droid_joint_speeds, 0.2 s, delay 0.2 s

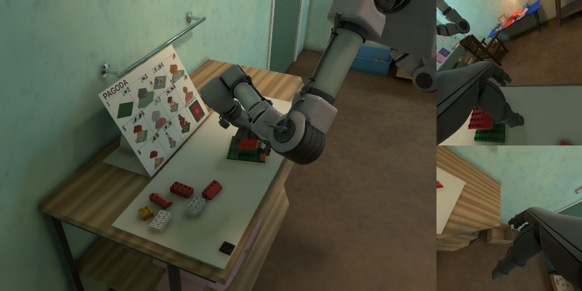R joints -6 6 135 0 -91 0, 401 -303 993, 1 -10 -99, 100 1 1, 96, tips 15 -12 123, 26 105 124, 5 106 125, -16 106 122, -40 102 103. L joints -18 42 119 76 -101 -96, 238 339 869, -2 1 -100, 50 86 0, 79, tips 15 0 124, 25 -94 125, 5 -94 125, -11 -40 66, -27 -37 60. Torso joints 534. Base. Camera -431 1013 1583, 63 -51 -59, -63 -77 0

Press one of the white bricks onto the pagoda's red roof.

[0.01, -0.03, -0.01, -0.02, 0.00, -0.02, 0.00, 0.000, 0.000, 0.000, 0.000, 0.000, 0.000, 0.000, 0.000, 0.000, 0.000, 0.000, 0.000, 0.000, 0.000, 0.000, 0.00, 0.02, -0.01, 0.01, 0.01, 0.00, 0.17, 0.000, 0.000, 0.000, 0.000, 0.000, 0.000, 0.000, 0.000, 0.000, 0.000, 0.000, 0.000, 0.000, 0.000, 0.000, 0.000, 0.013, -0.024, 0.33]
